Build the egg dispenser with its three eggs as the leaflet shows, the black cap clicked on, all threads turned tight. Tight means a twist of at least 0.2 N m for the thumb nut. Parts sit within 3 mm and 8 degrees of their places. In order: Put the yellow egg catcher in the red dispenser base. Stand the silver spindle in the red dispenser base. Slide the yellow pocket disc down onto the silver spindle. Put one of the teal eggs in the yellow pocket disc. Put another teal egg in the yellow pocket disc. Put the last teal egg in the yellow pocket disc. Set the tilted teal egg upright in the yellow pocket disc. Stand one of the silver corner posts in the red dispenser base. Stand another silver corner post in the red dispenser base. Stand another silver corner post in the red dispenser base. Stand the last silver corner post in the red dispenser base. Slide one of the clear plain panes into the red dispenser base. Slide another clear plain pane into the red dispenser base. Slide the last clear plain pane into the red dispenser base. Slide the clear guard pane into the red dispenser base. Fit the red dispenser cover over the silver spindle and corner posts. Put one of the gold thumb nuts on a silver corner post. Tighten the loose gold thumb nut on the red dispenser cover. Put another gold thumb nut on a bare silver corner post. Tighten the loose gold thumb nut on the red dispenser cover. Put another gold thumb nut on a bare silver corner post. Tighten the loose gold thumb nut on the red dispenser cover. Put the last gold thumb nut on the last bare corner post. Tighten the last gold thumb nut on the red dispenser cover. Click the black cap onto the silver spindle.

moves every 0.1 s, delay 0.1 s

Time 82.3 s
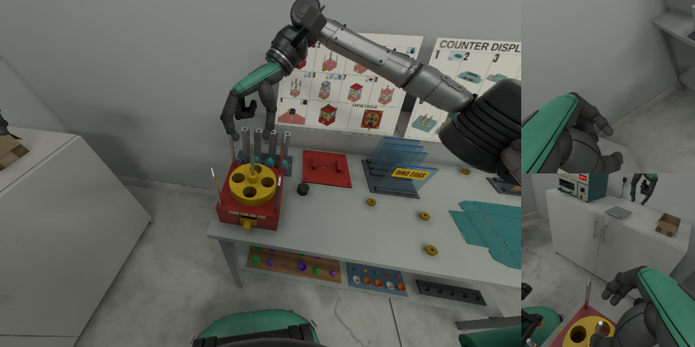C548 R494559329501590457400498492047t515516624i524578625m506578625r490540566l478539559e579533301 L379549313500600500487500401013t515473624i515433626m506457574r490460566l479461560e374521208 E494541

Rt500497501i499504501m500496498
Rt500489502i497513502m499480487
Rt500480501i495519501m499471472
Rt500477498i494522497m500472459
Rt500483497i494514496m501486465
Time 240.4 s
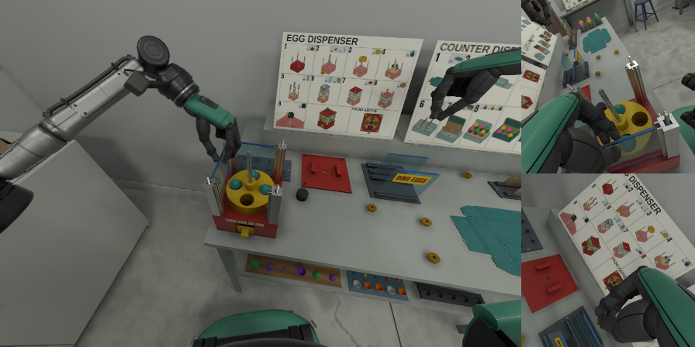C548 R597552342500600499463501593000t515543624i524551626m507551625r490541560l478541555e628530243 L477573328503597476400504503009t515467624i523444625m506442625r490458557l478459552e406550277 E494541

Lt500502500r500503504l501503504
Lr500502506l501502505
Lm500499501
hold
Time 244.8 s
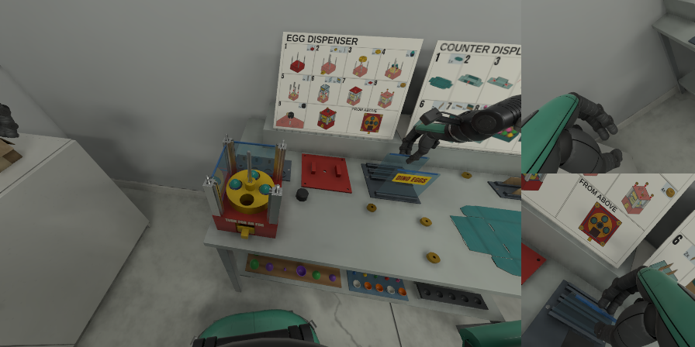C548 R610593352499600498514502599017t515531625i524563626m507563626r490540566l479539559e627532247 L381551314501600500486500401019t515470624i523436625m506436626r490460566l478461560e373526210 E494541

Ri500494500
Rt500506500i500494500m500494500
Rt500506500i500494500m500494500
Ri500494500m500494500
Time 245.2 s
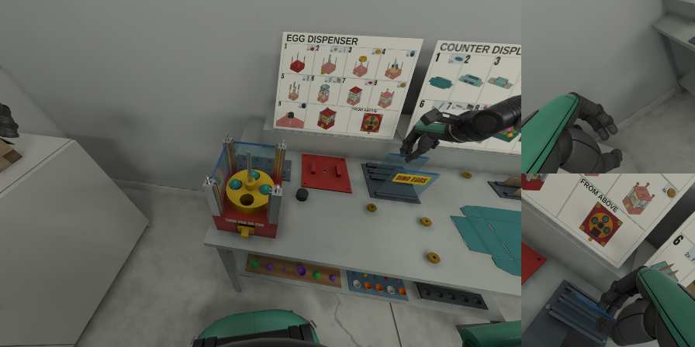C548 R610594352499600498513502599004t515538625i524556626m507556626r490540566l479539559e627532247 L381551314501600500486500401019t515470624i523436625m506436626r490460566l478461560e373526210 E494541

Rt501509497i499496498m499497498
Rt502517493i498494496m499495496r500500497l500500498
R500500500t502523490i497492495m499492494
Rt502520491i497490496r500500497l501500497
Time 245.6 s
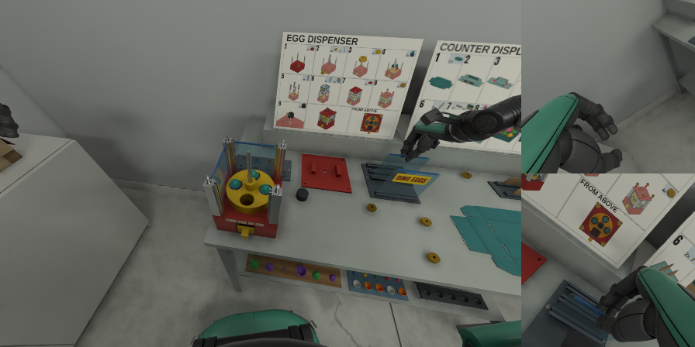C548 R610594352499600498513502599000t515540625i524554626m506554626r490540565l479539559e627532247 L381551314501600500486500401019t515470624i523436625m506436626r490460566l478461560e373526210 E494541

Ri497489496m499490495r500500497
Rr500500497l501501498
Rr500500497l500500498
R500498500
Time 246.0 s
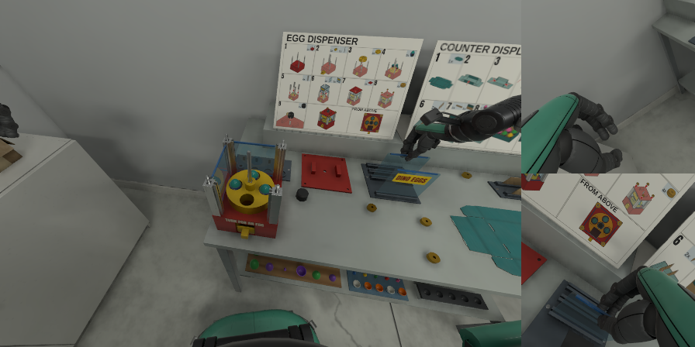C548 R610594352499600498513502599000t515541624i523554625m506554625r490540561l479540556e627532247 L381551314501600500486500401019t515470624i523436625m506436626r490460566l478461560e373526210 E494541

R500493500t503520492r500501497l500500498
R500487500
R500483500
R500482499r499501498l500501498
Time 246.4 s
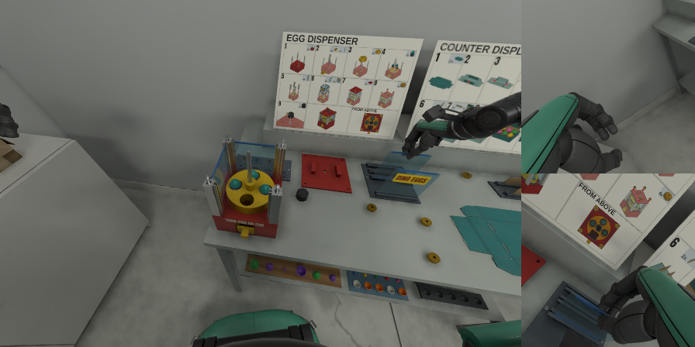C548 R610591353499600498513502599000t515541624i523554625m506554625r491541558l479540553e627532247 L381551314501600500486500401019t515470624i523436625m506436626r490460566l478461560e373526210 E494541

R500483499
R500486500
R499492500r500502499l500501499
R499497500
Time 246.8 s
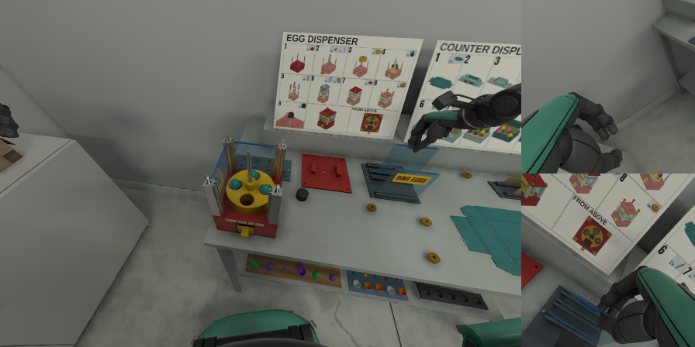C548 R610584352499600498513502599000t515541624i523554625m506554625r490542556l478541551e627532246 L381551314501600500486500401019t515470624i523436625m506436626r490460566l478461560e373526210 E494541

hold
hold
R499490500
R496481500500498501500
